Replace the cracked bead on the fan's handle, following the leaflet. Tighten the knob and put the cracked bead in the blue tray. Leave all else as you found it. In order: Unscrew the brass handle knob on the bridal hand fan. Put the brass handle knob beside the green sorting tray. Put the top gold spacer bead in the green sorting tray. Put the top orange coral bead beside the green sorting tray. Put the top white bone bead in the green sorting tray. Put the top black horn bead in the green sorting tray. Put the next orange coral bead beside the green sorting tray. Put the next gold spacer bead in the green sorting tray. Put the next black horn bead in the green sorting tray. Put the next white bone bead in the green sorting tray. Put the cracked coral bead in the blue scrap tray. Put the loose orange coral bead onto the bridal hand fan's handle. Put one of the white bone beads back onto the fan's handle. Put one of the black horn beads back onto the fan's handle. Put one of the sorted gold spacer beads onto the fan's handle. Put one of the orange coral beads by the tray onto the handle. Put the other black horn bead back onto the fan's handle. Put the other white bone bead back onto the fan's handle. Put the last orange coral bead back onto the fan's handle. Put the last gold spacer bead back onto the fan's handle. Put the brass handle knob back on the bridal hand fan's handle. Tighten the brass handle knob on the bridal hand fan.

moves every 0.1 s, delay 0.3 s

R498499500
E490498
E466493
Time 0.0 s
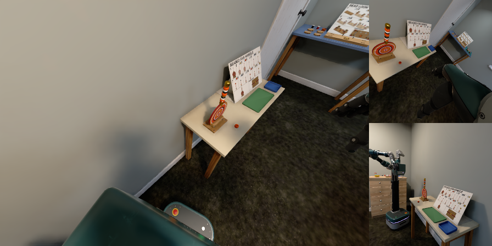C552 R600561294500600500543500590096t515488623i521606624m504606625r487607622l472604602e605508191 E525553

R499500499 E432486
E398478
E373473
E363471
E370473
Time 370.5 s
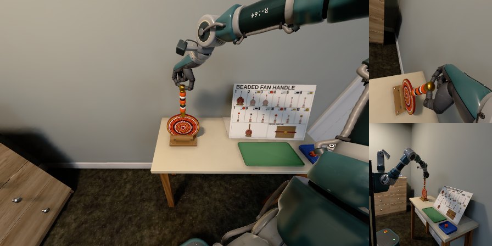C542 R497556368500600499430500571011t517529606i518564607m506545563r490543556l478542551e566489291 E475542

R498500499500460501500t499498500i500502500
R498500500500449501500t499497500i500502500
R499500500500447501500t499497500i500502500
R498499499499447501500t500497500i500503500
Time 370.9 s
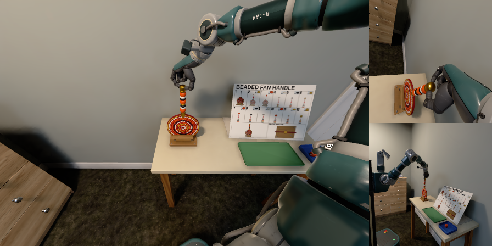C542 R497556368500600499413500549014t517527607i518566608m506545563r490542556l478542551e572497298 E475542

R498499498499447501500m500499505r500499504l500500503
R498498497499447501500i499501500m500498507r500499503l500499503e462522533
R498499497499449501500m500499508r500499507l501498506
R498499498498458501500t501500500i499500500m500500506r500499505l500499503
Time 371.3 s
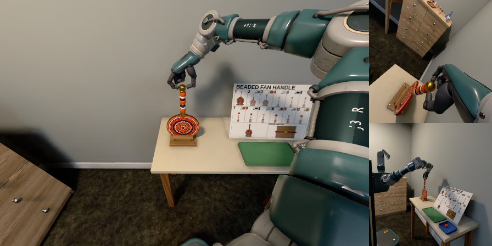C542 R496557368500600500403500477018t516524607i518570608m506545564r490542556l478542551e567511312 E475542

R498499498499468500500m500500504r500500503l501498503
R499499497500475499500m500500503r500500502l501499503e472510512
R499499497500476499500r500500502e478520514
R499500498500482500500l500500502e485523514
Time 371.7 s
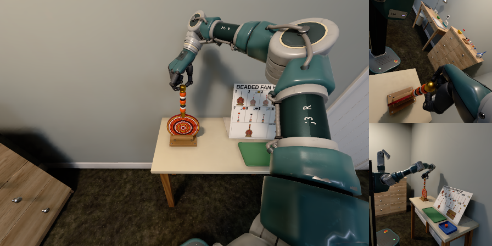C542 R496557367499600500433499426018t517524607i517570608m506543572r490540563l478540556e553516320 E475542

Rr500500502
hold
R500498498500500499500
hold
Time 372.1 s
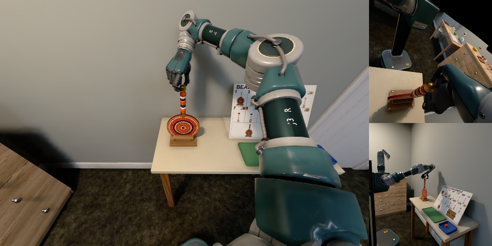C542 R496557367499600500453499412018t517524607i517570608m506543574r490540565l479539559e548522324 E475542

hold
Rt500501500i500499500
R499500498500501500500t501505500i501495500
hold
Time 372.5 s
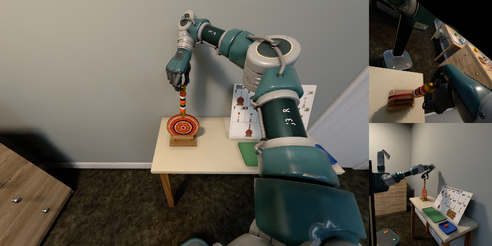C542 R496557367500600500453500412018t517524607i517570608m506543574r490540566l479539559e547522324 E475542

R499499498500501500500t500504500i500495500
Rt499498500i500499500
Rt500502498i501496498m500500499r500500499l500500499
Rt500506497i501493496m500500497r500500497l501500497
Rt501508497i502491496
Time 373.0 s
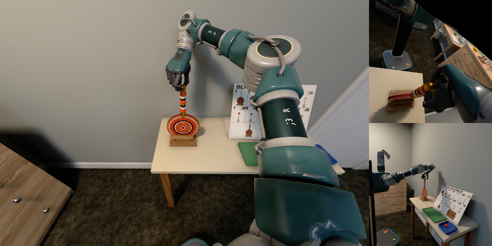C542 R496557367500600499452499412014t517526607i517566608m506543574r490540566l479539559e547522324 E475542

R500499499500503500500i501492496m500500497r500500497
R501499499501521500500t500505499i501493498m500500497r500500497l501501497e520492493
R501500499501540499500t500503499i500495499m500500497
R502500499501551499500t500504499m500500497r500500497
R502500499501553500500t501505498i501494498m500500497r500500497l500500498
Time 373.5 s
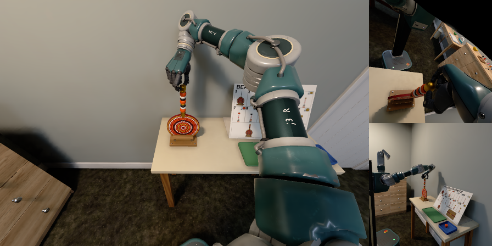C542 R496557367500600499448499414011t517528606i518565607m506543570r490540563l479539556e550521323 E475542

R501500499501553500500i501493497m500500497l500500498e548491474
R501500499501553500500t502506497i502492496m500500497r500501497
R501500499502553500500t502507497i502491496l500501499
R501500499502552499500t502508497m500501498e521478470
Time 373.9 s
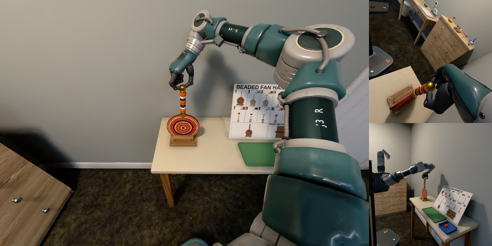C542 R496557368500600500406500467011t516529606i518565608m506544567r490540559l479540553e569516314 E475542

R501500498501543500500r499501499l500501499
R500500498501533500500m500501499l500501499
R498501498500526499500e482461475
R499501497500524499500r500501499e461444467
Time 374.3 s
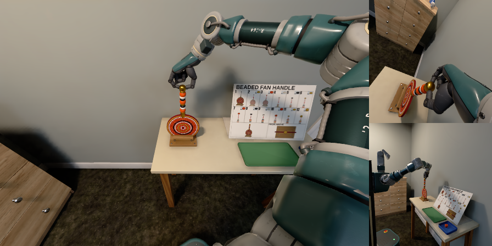C542 R497557368500600499407500538011t517529606i518565607m506544564r491541557l479541552e578507303 E475542

R500500498500517499500
R500500499501508499500
hold
hold
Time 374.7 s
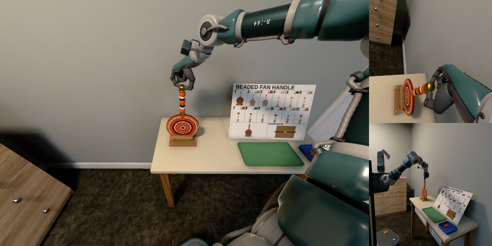C542 R497557368499600499427500569011t516529606i518565607m506545563r490542556l478542551e567490292 E475542

Rt502507497i501492497e498499500
R499500499500496500500t501503499i500497499
R498501499499478500500t500499500i500501500
R498501499499459501500
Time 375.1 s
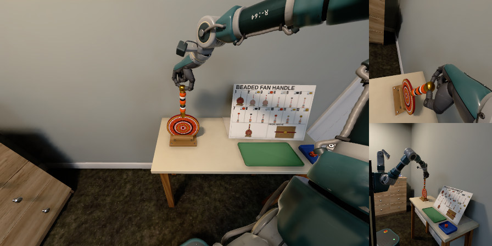C542 R497557368500600500429500571011t517529606i518564607m506545563r490543556l478542551e566489291 E475542

R498501499499449501500t499498500i500502500
R498500499500447501500t499497500i500502500
R497499497500447501500t499496500i500503500
R498498497499447501500m500500501r500500501l500500501
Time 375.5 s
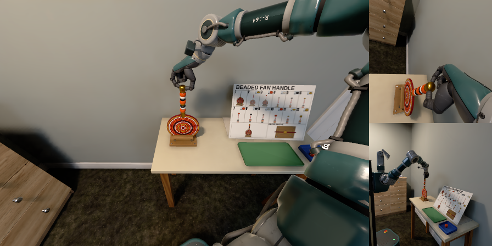C542 R497557368500600499409500541013t517527607i518566608m506545563r490543556l478542551e573503302 E475542

R499498497498446501500t500499500i499502500m500499505r500500503l500499504e460522533
R498499498498448501500t501500500m500498507r500499504l500499503
R498500498499458501500m500499507r500498507l501498505
R499499498499468500500m500500506r500499504l500499503
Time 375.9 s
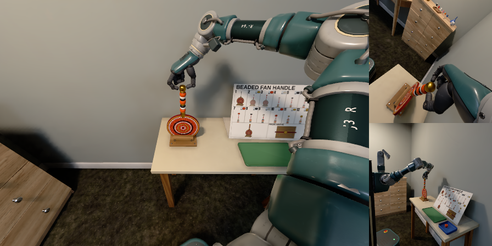C542 R496557368500600500405500469019t516523607i518569608m506545564r490542556l478542551e563512315 E475542

R500499497499474500500r500501503l500500503e473512512
R499499498500476500500r500500502l500500502e479523515
R499500499500483500500m500500501e486523513
R500500499m500500501
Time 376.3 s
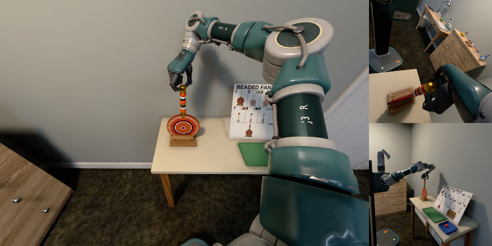C542 R496557367499600500436499423018t517524607i517570608m506543572r490541563l478540557e550517321 E475542

R500499498500498499500r500500502l501500501
Rr500500502
hold
Rt500501500i500499500
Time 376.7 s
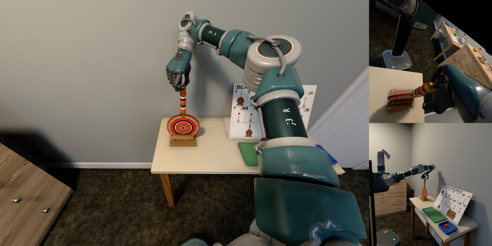C542 R496557367499600499453499412018t517524607i517570608m506543574r490541565l478540558e547522324 E475542

R499500498500501500500t501505500i501495500
Rl500499501
R500499498500501500500i500495500
Rt499500500i500499500
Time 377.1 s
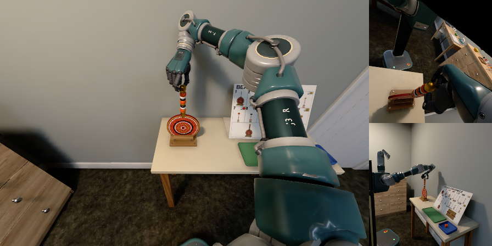C542 R496557367500600500453500412016t517525607i517568608m506543574r490541566l479540559e547522324 E475542

Rt499501498i500497498m500500499r500500499l500500499
Rt500505497i501493496m500500497r500500497l501500497
Rt501508497i502491496
R500499499500501500500t501507498m500500497r500500497l501500497
R500499499501516500500t501508497i502490496m500500497r500500497l501500497
R501500499501538499500m500500497e537490487
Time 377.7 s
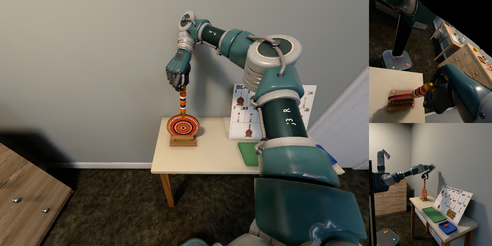C542 R496557367500600499452499412011t517528606i518565607m506543572r490541565l479539558e547522324 E475542

R502500499501552499500t501509497m500500497r500500497l500500498
R502500499501557500500m500500497r500500497l500500498
R501500499501558500500
R501500499501558500500m500500497r500501497l500501498e543487470
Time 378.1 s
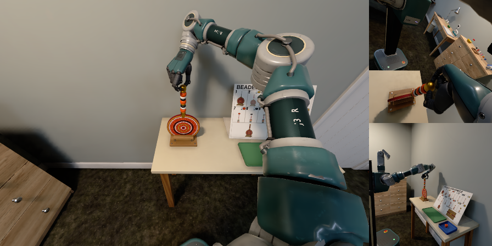C542 R496557367500600500426500433010t516529606i518565607m506543569r490540561l480539555e559518320 E475542

R501500498501552500500
R501500498501543500500
R500500498501536500500m500501498r499501499l500501499
R500500498501531499500
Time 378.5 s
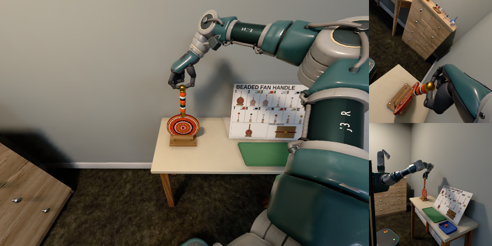C542 R497557368500600499400500506010t516529606i518565607m506544565r491541558l479539552e576512308 E475542

R499501498501528499500
R498502497500525499500r500501499l500501500e472455472
R500501498500521500500e460449468
R500500498500512499500
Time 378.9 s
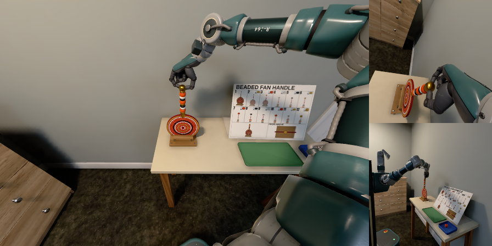C542 R497557368500600499415500552011t516529606i518564607m506544563r490542557l479541551e576502299 E475542

hold
R500501499
hold
Rt502505498i501494498
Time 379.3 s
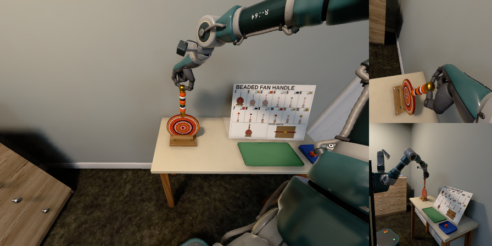C542 R497557368499600499430500571011t516529606i518564607m506545563r490543556l478541551e567489291 E475542

Rt500501500i500499500
R499501498500491500500t500499500i500501500
R498501498500472500500t500498500i500502500
R498500499500456500500t500497500i500502500
R499500500499448501500t500497500i500502500
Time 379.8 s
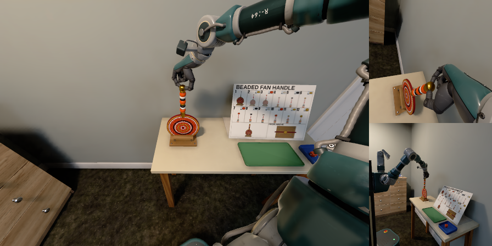C542 R497557368500600499429500570011t517529607i518565608m506545563r490543556l478541551e567490292 E475542

R498499500499447501500t499496500i500503500
R498499498499446501500t499498500i499502500m500499502r500499502l500499501
R498498497499446501500t500499500m500499506
R498499497499447501500i499501500m500499508r500498506l501498505e459521532
